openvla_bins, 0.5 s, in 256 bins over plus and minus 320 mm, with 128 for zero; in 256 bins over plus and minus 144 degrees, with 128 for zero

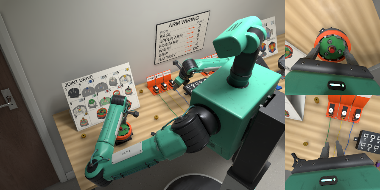R 209 -47 1576, -27 53 80, 64 -53 56, 23. L -122 186 1413, -1 72 69, -41 63 -66, 83. Base. Camera 1996, 1 -72 -69

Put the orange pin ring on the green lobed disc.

128 128 128 128 128 128 53 128 128 128 128 128 128 176 128 128 128
